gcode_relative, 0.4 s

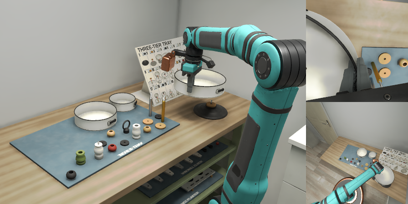R 489 127 925, -1 1 -100, -89 45 2, 3. Camera -835 310 1497, 90 -2 -43, 0 -100 4

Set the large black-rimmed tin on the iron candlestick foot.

G91 G1 X22.5 Y-50.0 Z-37.8 A0.3 B0.1 C0.7 S0.0
